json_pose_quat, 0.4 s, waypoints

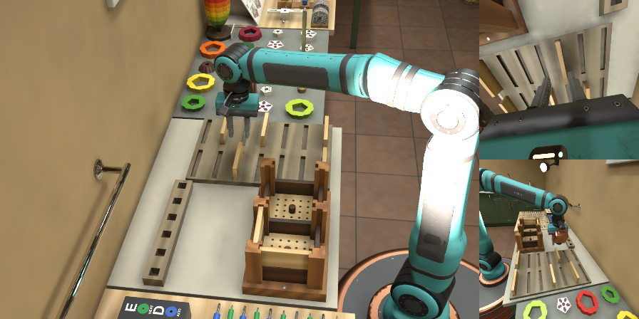R 441 -433 941, 0 1 -100, 91 -41 0, 34. Camera 723 760 1928, -17 -73 -66, -96 27 -5
{"arm": {"position": [0.441, -0.433, 0.941], "rotation": [0.004, -0.838, -0.545, -0.003], "gripper": 0.034}}

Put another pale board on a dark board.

{"arm": {"position": [0.438, -0.462, 0.885], "rotation": [0.000, -0.838, -0.545, 0.001]}}
